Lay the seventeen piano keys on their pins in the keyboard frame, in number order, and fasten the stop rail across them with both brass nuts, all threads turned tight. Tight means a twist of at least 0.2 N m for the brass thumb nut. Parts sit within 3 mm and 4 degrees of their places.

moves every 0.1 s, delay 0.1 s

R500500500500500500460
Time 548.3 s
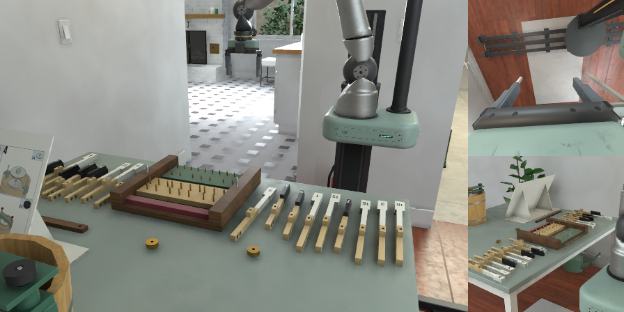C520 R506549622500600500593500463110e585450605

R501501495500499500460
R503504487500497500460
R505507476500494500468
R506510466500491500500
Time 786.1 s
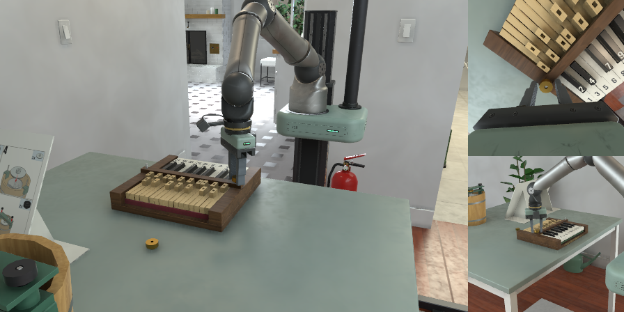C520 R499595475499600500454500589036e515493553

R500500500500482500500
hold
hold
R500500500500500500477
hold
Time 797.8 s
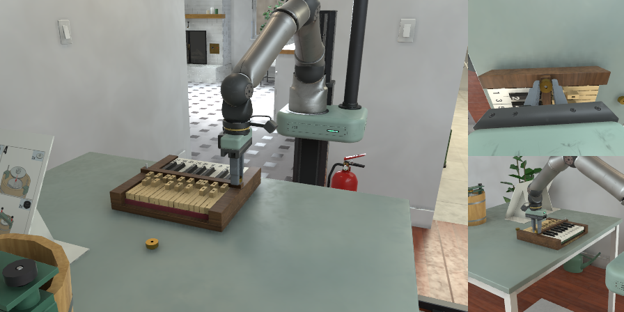C520 R499595475500600500465500406024e545490538

hold
hold
R500500500500501500511
hold
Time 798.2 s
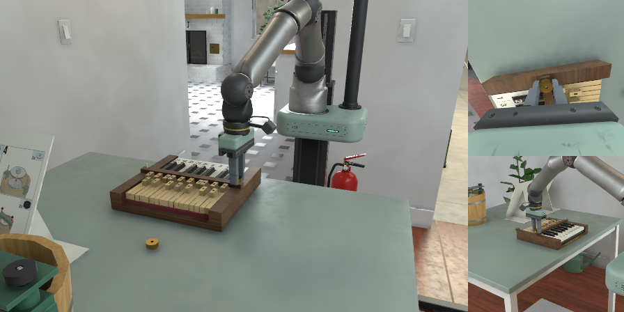C520 R499595475500600500457500410025e546491538

hold
hold
R500500500500496500500
R500500500500477500500
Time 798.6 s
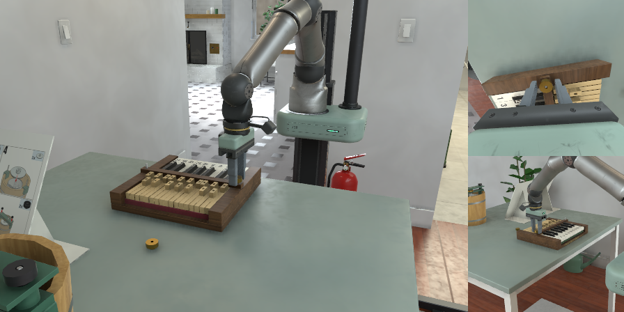C520 R499595475500600500457500410036e546491538

R500500500500457500500
R500500500500448500500
R500500500500446500500
R499500500500446500500
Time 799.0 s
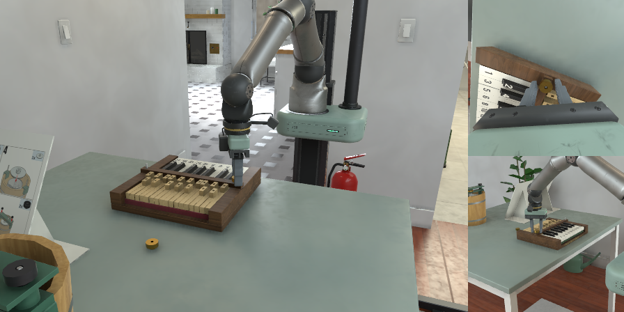C520 R499595475500600500520500402036e542490540

R499500500500446500500
R500500500500447500500
R500500500500447500500
R500500500500446500500
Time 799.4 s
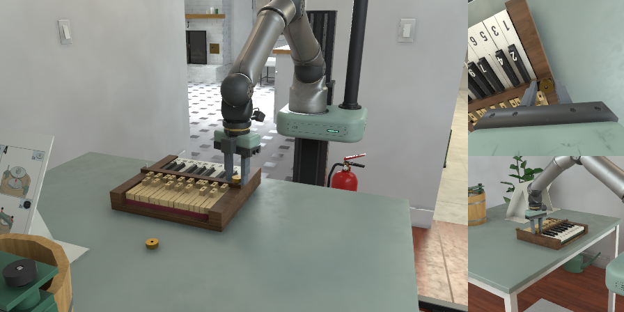C520 R499595475500600500591500459036e533489544

R500500500500446500500
R501500500500447500500
R500500500500447500500
R500500500500446500500
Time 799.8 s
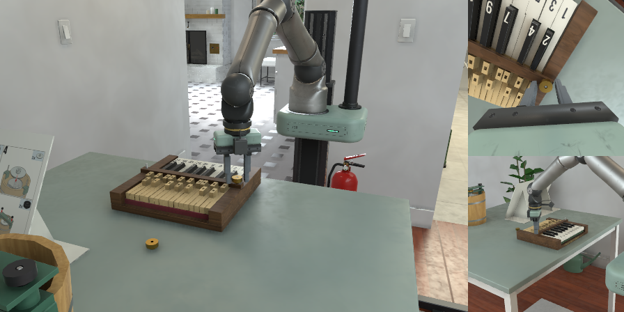C520 R499595475500600500592500540036e527489547

R500500500500446500500
R500500500500447500500
R500500500500448500500
R500500500500453500500
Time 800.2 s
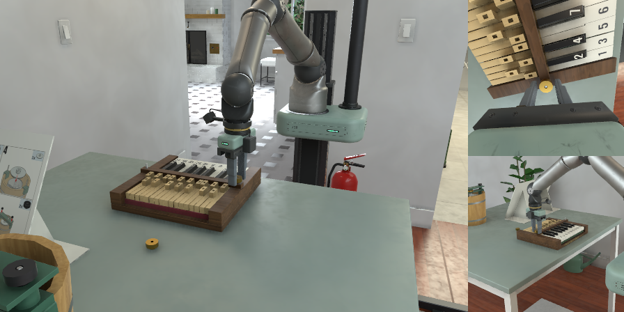C520 R499595475500600500542500591036e522490550

R500499500500461500500
R499492499500478500500
R496484496500493501505
R488482487498495504500
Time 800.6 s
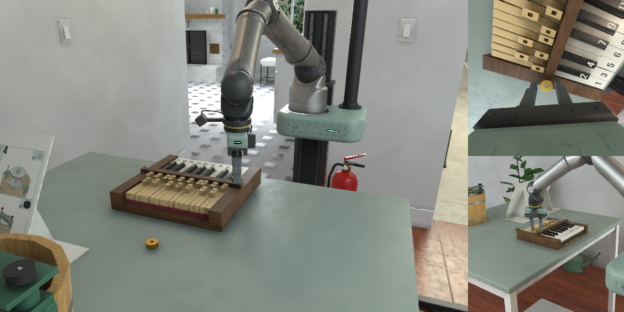C520 R498592475499600500496500600036e518491552

R479486478496491508500
R473492473495489510500
R471497471495489511500
R470500470494489511500
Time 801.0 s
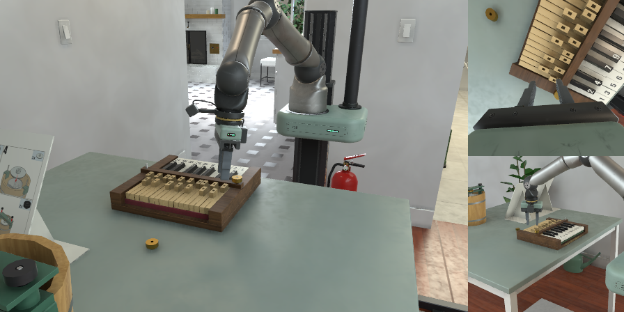C520 R489587465488599493482504598041e519493550

R470500469494488511500
R470499470494488512500
R471499469494488512500
R471499469494489512500
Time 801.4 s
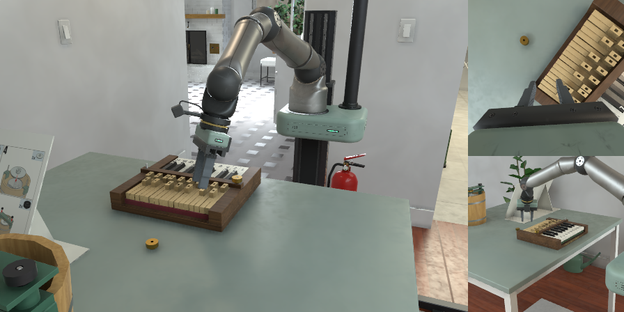C520 R474587450472594480461508592041e518504543

R471500469494489512500
R472499469494488511500
R472500469494488511500
R472506469494488512500
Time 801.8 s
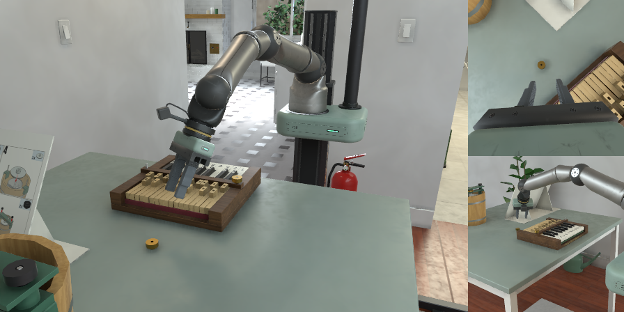C520 R463586438462587468446507584041e518514539

R474512471494488512500
R481522479494488511500
R489529486494489511500
R494527492494491510500
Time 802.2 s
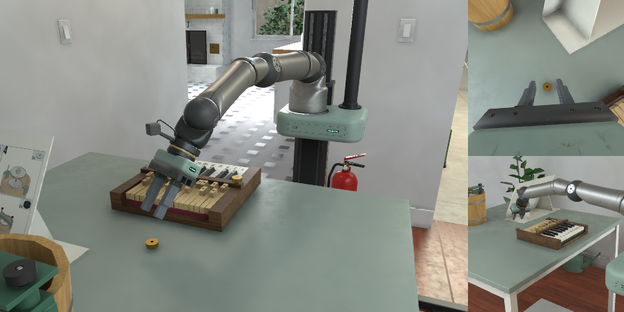C520 R453594427455577454431503572041e518533535

R499522496496493507500
R500511499498496503500
hold
hold
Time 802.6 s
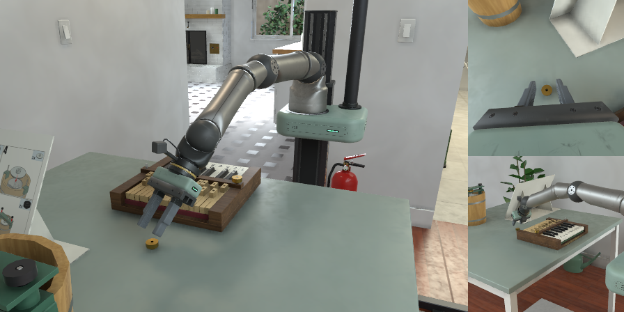C520 R452601426453571447425500566041e517534535

hold
R500510500
R500519500
R500519499
R501513500
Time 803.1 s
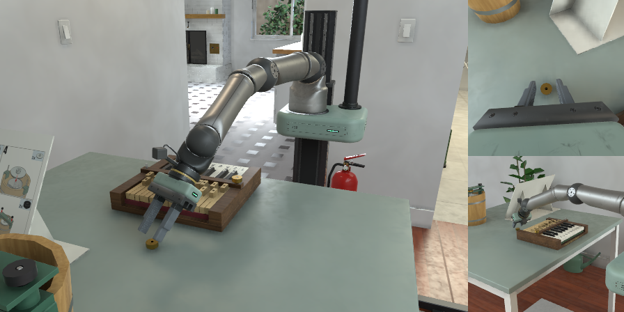C520 R452605426454571447425500566041e517537535

R501508500
R500505500
hold
hold
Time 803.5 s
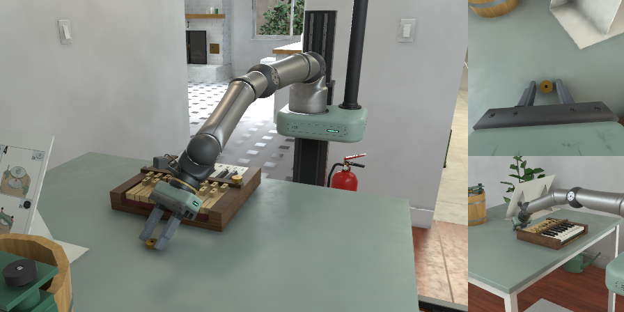C520 R453610426453571447425500566041e517541535

R500499500500500500472
R500500500
hold
hold
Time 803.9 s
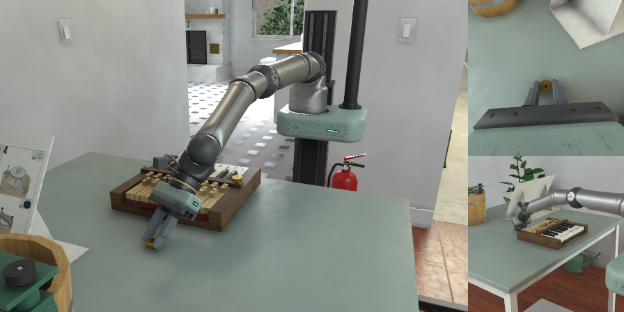C520 R453610426454571447425500566025e517541535

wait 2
R500499500
R500493500
R500485500
R500476500
R499467501
